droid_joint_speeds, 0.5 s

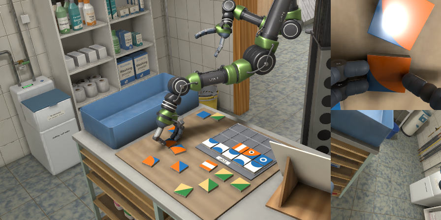R joints 17 -17 129 44 -111 0, 445 -162 196, 73 46 -50, 68 -45 58, 126, tips 0 -75 146, 12 74 147, -12 74 147. L joints 26 16 74 -19 -53 -150, 564 490 16, 1 1 -100, 65 76 2, 36, tips 0 27 130, 12 -26 132, -12 -26 132. Torso joints 784. Base. Camera 306 1659 815, 19 -86 -48, -98 -16 -10

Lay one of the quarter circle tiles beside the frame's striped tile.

[0.01, 0.00, 0.00, 0.00, 0.00, 0.00, 0.00, 0.000, 0.000, 0.000, 0.000, 0.000, 0.000, 0.000, 0.000, 0.000, 0.00, -0.02, 0.12, 0.01, -0.10, -0.02, 0.83, 0.000, -0.007, -0.006, 0.000, 0.011, -0.004, 0.000, 0.011, -0.004, 0.000, 0.000, 0.000, 0.000]
